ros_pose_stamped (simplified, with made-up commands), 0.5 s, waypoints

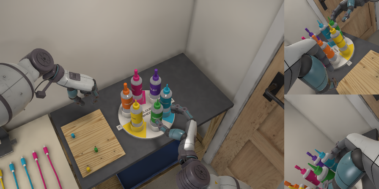R 579 46 963, 83 52 -20, 53 -85 0, 63, tips 21 16 153, 34 99 154, 9 99 154. L 700 341 972, -1 -1 -100, -5 100 -1, 10, tips 22 -37 153, 23 -79 155, 9 -55 92. Base. Camera 129 215 1757, 58 -10 -81, -18 -98 -1
right_pose: {position: {x: 0.5791, y: 0.0456, z: 0.9631}, orientation: {x: -0.746, y: -0.210, z: -0.607, w: 0.174}}
right_gripper: {position: 0.0627}
right_thumb: {thumb_x: 0.0210, thumb_y: 0.0162, thumb_z: 0.1531}
right_index: {index_x: 0.0337, index_y: 0.0992, index_z: 0.1540}
right_middle: {middle_x: 0.0093, middle_y: 0.0994, middle_z: 0.1541}
left_pose: {position: {x: 0.7003, y: 0.3415, z: 0.9723}, orientation: {x: 0.025, y: -1.000, z: 0.004, w: 0.005}}
left_gripper: {position: 0.0096}
left_thumb: {thumb_x: 0.0217, thumb_y: -0.0370, thumb_z: 0.1532}
left_index: {index_x: 0.0233, index_y: -0.0793, index_z: 0.1550}
left_middle: {middle_x: 0.0089, middle_y: -0.0547, middle_z: 0.0924}
base: {forward: 0.0000, left: 0.0000, turn_left: 0.000}

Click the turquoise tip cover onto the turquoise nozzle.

right_pose: {position: {x: 0.5790, y: 0.0454, z: 0.9618}, orientation: {x: -0.747, y: -0.210, z: -0.607, w: 0.174}}
right_gripper: {position: 0.0628}
right_thumb: {thumb_x: 0.0209, thumb_y: 0.0158, thumb_z: 0.1532}
right_middle: {middle_x: 0.0092, middle_y: 0.1001, middle_z: 0.1541}
left_pose: {position: {x: 0.6517, y: 0.4392, z: 0.8715}, orientation: {x: 0.011, y: -1.000, z: 0.002, w: 0.006}}
left_gripper: {position: 0.0095}
left_thumb: {thumb_x: 0.0217, thumb_y: -0.0372, thumb_z: 0.1533}
left_index: {index_x: 0.0230, index_y: -0.0798, index_z: 0.1551}
left_middle: {middle_x: 0.0089, middle_y: -0.0546, middle_z: 0.0926}
base: {forward: 0.0000, left: -0.0001, turn_left: 0.000}
